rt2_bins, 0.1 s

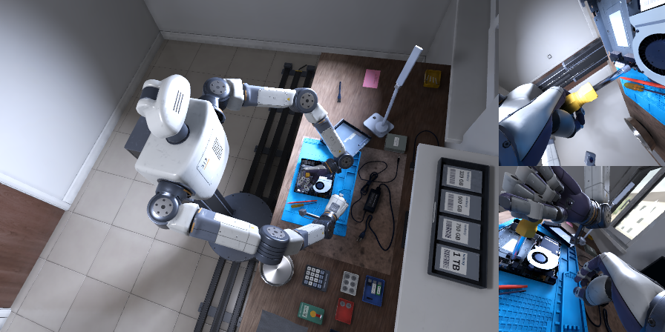R 558 101 831, 10 37 -92, 24 89 38, 7, tips 15 36 125, 24 57 126, 6 57 125, -10 40 66, -21 39 59. L 411 93 902, -20 -97 -16, 97 -21 8, 0, tips 11 -53 115, 20 -37 99, 7 -37 68, -8 -34 61, -20 -35 56. Base. Camera 551 -374 2179, -28 37 -89, 94 30 -18

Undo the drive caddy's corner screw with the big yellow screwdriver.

0 128 128 128 128 128 128 238 128 128 128 128 128 128 128 128 128 128 128 128 128 128 128 135 128 128 128 128 157 255 128 128 128 128 128 128 128 128 128 128 128 128 128 128 128 128 128 128
